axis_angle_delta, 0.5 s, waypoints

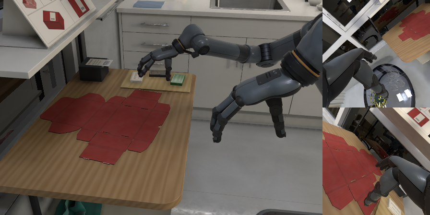R 700 -215 913, 30 3 -95, 90 33 29, 96, tips 17 -13 122, 29 106 123, 6 107 125, -18 107 121. L 426 457 1131, 0 0 -100, -100 0 0, 96, tips 17 13 122, 29 -106 123, 6 -107 125, -18 -107 121. Base. Camera 529 997 1487, 10 -85 -51, -99 -12 1

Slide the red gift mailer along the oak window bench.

right position: -1.7 -0.5 -1.4; rotation: 0.29 0.92 -0.26 6.8; thumb: 0.0 0.0 0.0; index: 0.0 0.0 0.0; middle: 0.0 0.0 0.0; ring: 0.0 0.0 0.0
left position: 0.0 0.0 0.0
base: 0.0 0.0 0.0
